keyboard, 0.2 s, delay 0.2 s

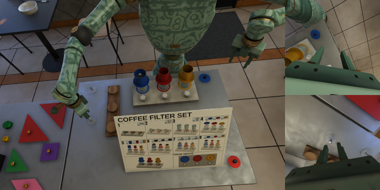R -348 751 363, 0 100 1, -69 0 72, 29. L 373 634 531, 0 100 1, 81 1 -59, 54. Base. Camera 838, -8 85 52, 100 9 0

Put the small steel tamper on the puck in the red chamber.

R> f1
